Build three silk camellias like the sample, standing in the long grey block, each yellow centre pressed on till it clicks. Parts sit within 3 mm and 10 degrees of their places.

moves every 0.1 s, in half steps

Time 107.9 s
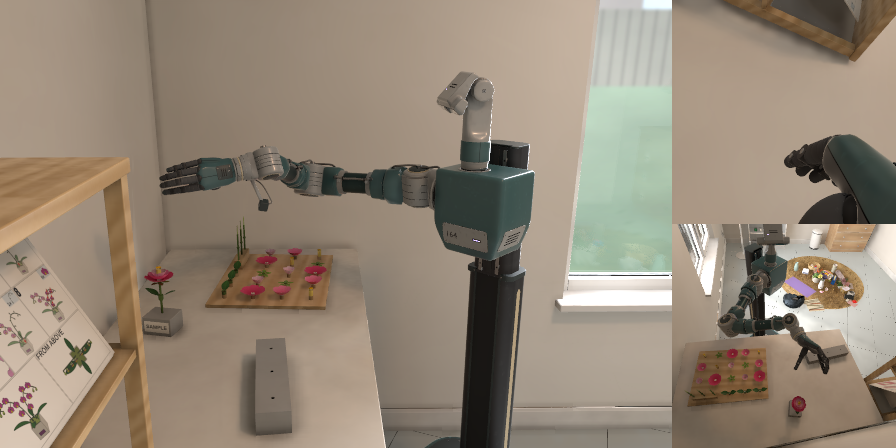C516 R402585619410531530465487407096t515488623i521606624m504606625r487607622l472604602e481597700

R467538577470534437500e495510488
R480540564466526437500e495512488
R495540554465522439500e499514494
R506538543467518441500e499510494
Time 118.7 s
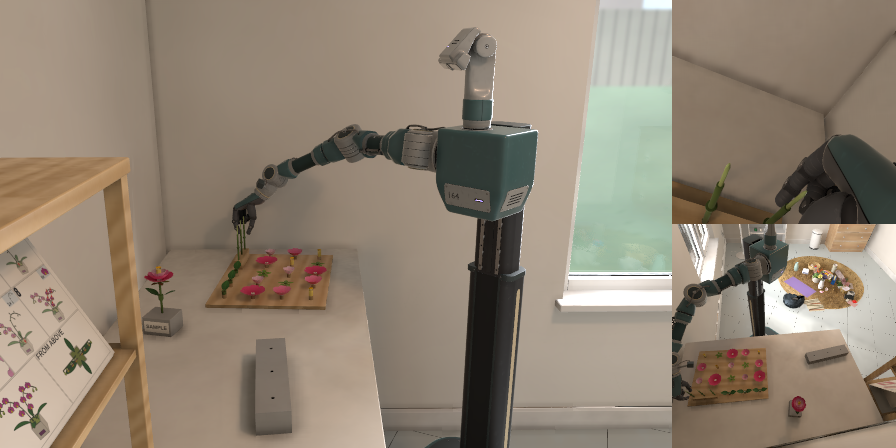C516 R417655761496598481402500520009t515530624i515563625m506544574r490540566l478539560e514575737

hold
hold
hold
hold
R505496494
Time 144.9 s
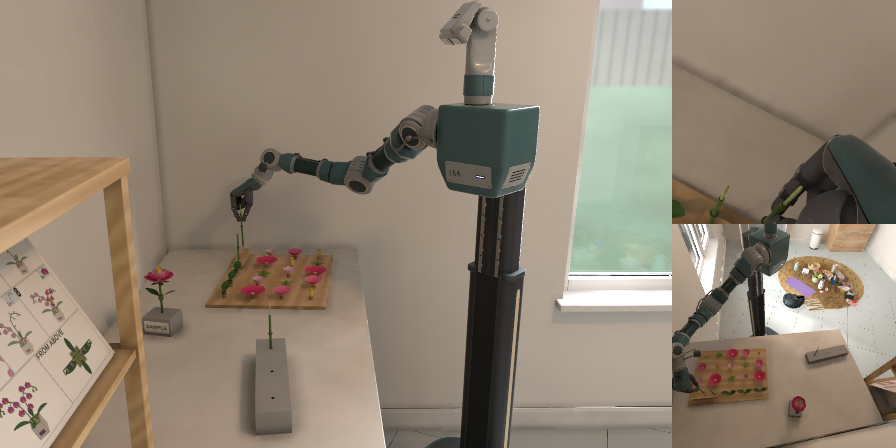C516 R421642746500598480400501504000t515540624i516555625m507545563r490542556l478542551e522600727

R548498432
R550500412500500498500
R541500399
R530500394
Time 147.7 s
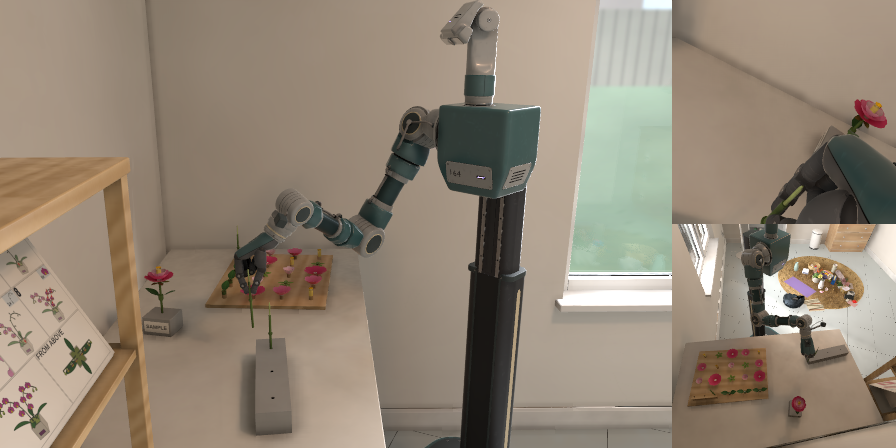C516 R449641589500598479400501505000t515540624i516555625m507545563r490542556l478542551e519629659

R518498395e487482426
R521498396e475474440
R527498398e471468447
R537498403e468464455
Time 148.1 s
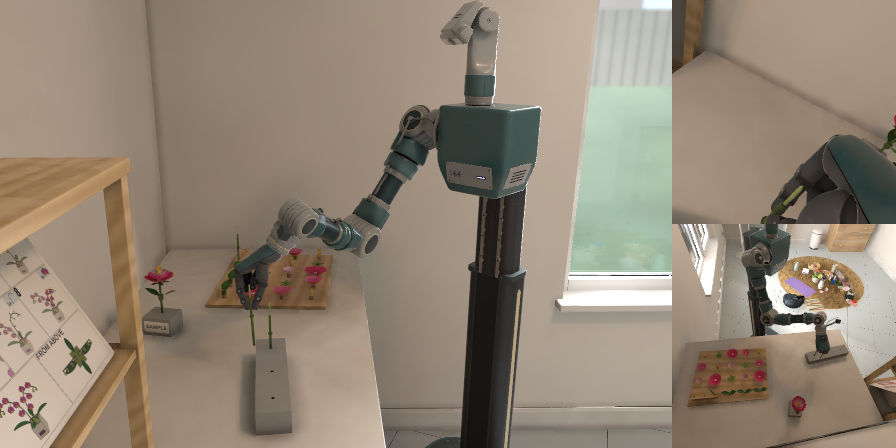C516 R453641565500598480400501504000t515540624i516555625m507545563r490542556l478542551e515624644

R548498412e465462461
R548500432498500500500e471468469
R540500455e480476480
R528498474e489486487
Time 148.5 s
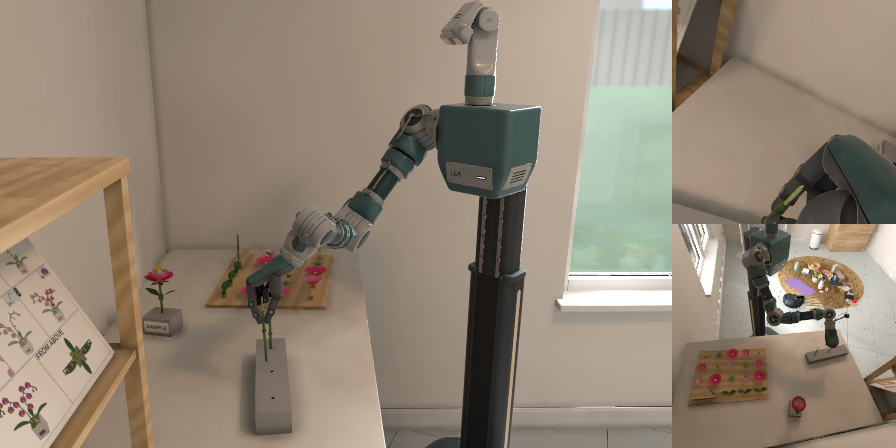C516 R462641550499598479400500505000t515540624i516555625m507545563r490542556l478542551e509617638

Re495494493
hold
hold
hold
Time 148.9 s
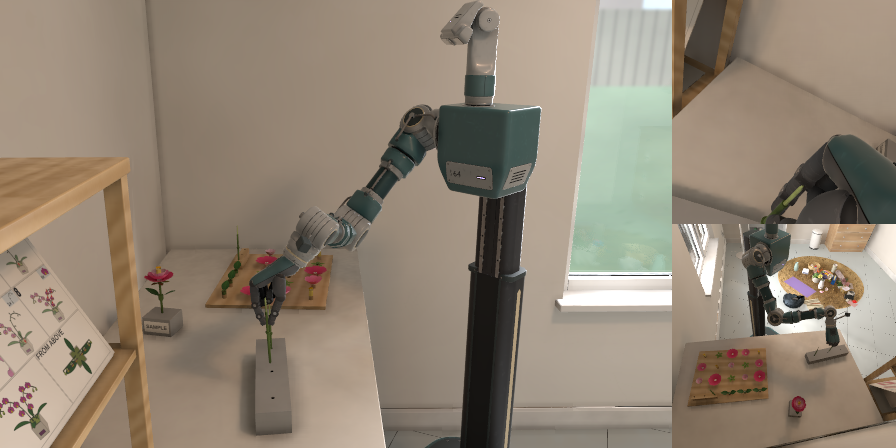C516 R464641549500598479400501504000t515540624i516555625m507545563r490542556l478542551e508617637

hold
hold
R506500503
hold
hold
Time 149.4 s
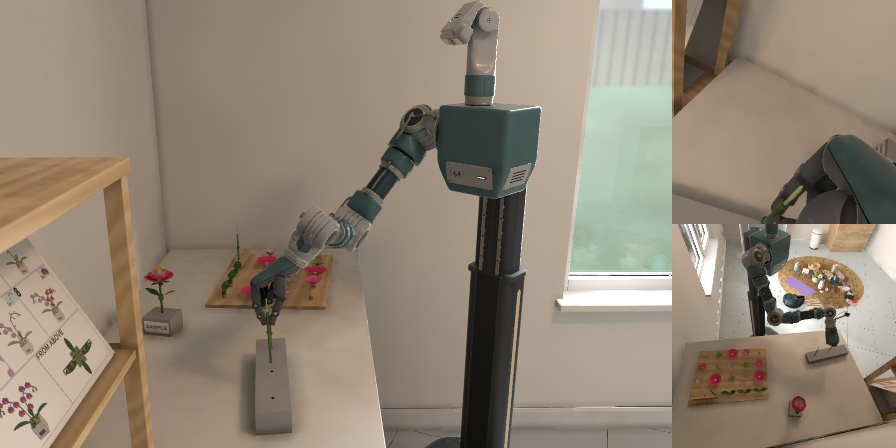C516 R464641549500598479400501504000t515540624i516555625m507545563r490542556l478542551e508617638

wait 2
R506502499502500502500
R508506499502500504500
R508510499502500504500
R508510497500500504500
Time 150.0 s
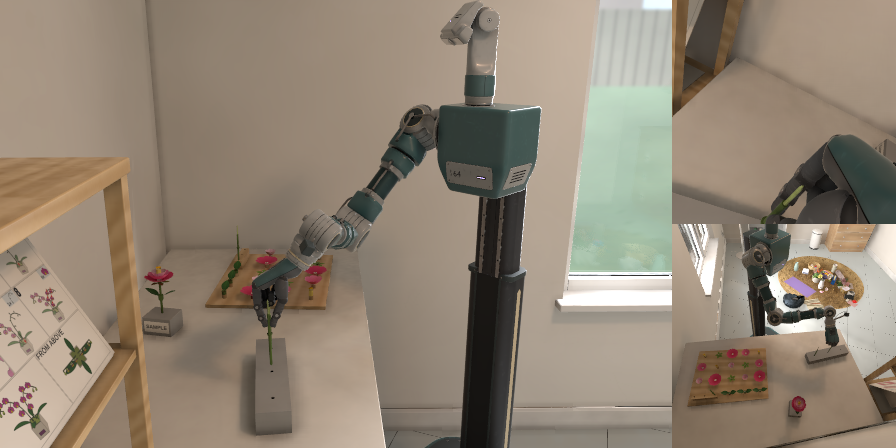C516 R465643549498598480400498504000t515540624i516555625m507545563r490542556l478542551e509617637

R508510497500500504500
R508510499502500504500
R506508499
R504506498
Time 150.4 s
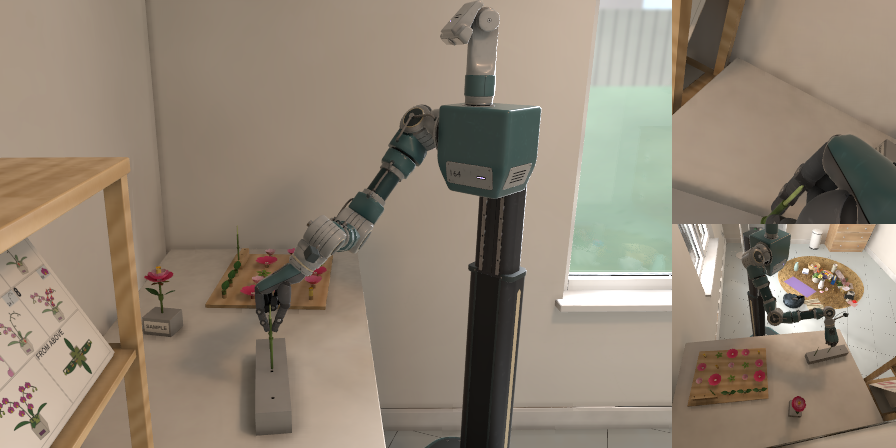C516 R466645548495598480400496504000t515540624i516555625m507545563r490542556l478542551e510618637

R502506500
R502506502
R502506502
R502506500
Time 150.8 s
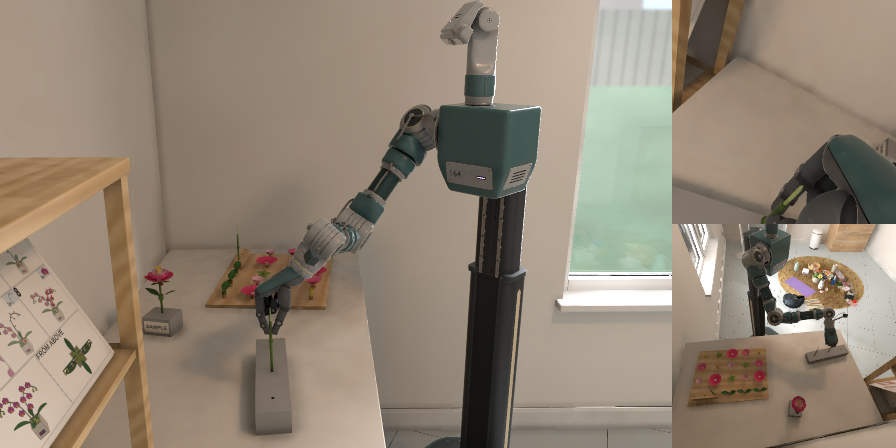C516 R466647548495598480400496504000t515540624i516555625m507545563r490542556l478542551e510619638

R504508498
R504508498
R502508500
R502508500
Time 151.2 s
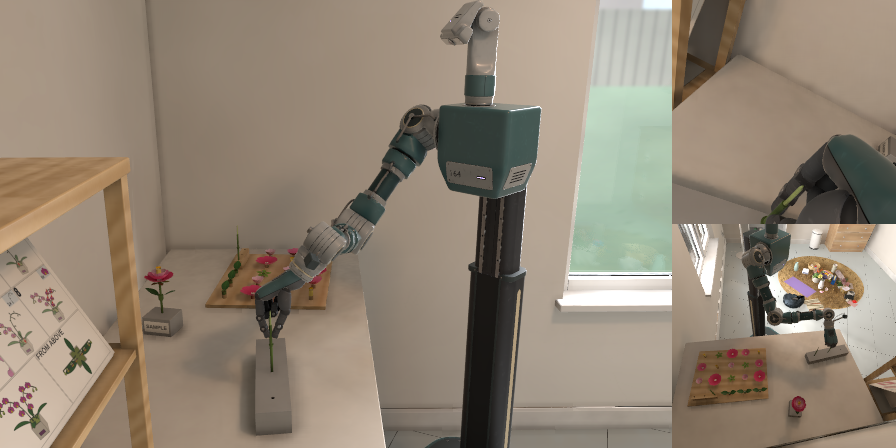C516 R466649548495598480400496504000t515540624i516555625m507545563r490542556l478542551e511619638

R504510500
R504510500
R504510500
R502510500
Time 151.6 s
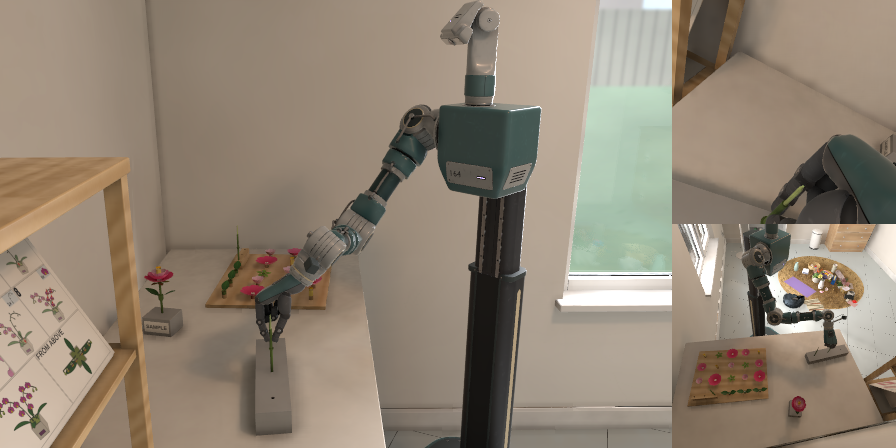C516 R466651548495598480400496504000t515540624i516555625m507545563r490542556l478542551e512620638

R502510500
R504510500
R504510500
R502508500
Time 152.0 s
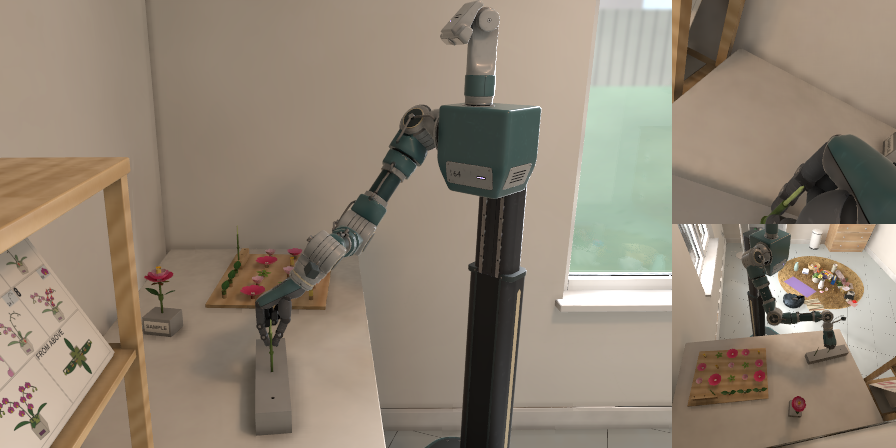C516 R466654548495598480400496504000t515540624i516555625m507545563r490542556l478542551e512620638

R502504500
hold
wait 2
Rt501505498i501494498
Rt501500500i500499500
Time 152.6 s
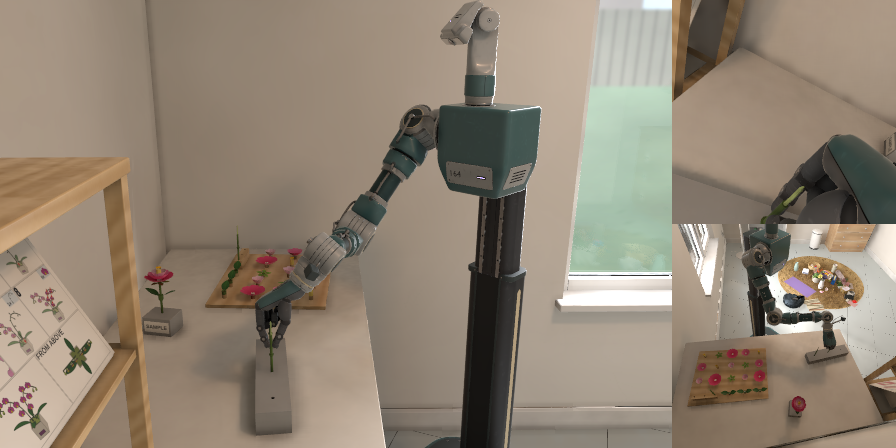C516 R466654548495598480400496504000t515539624i516555625m507545563r490542556l478542551e512620638

Rt500499500i500501500
Rt500499500i500502500
Rt500498500i500502500
Rt500498500i500503500
